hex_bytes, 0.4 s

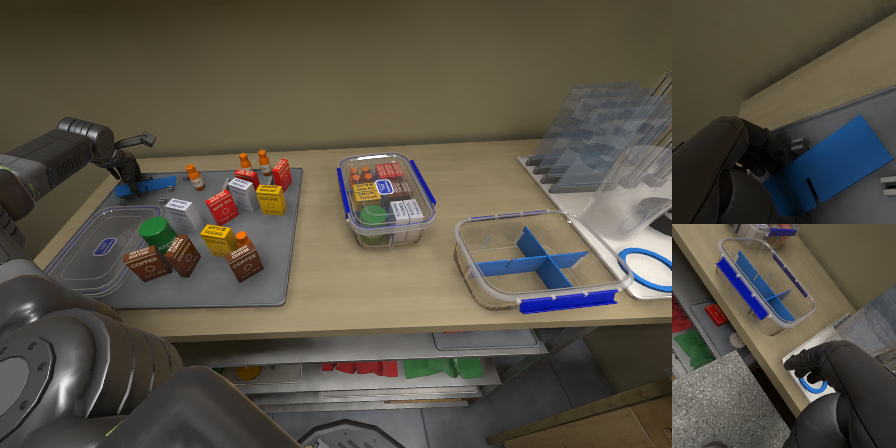R 569 316 56, 0 100 0, -44 0 90, 96, tips 15 -12 123, 21 106 124, 4 106 125, -13 107 122, -28 104 102. L -574 461 603, -13 99 -4, 43 1 -90, 46, tips 16 -15 125, 21 -76 126, 4 -77 126, -13 -84 122, -28 -86 109. Base. Head 34 43. Camera 1338, -3 73 68, 100 4 0

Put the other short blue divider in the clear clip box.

8008008008008008000008008008008008008008008008008008008008008008007F38087A9800800800ABC800800800800800800800812803800800800800800800800800800800800
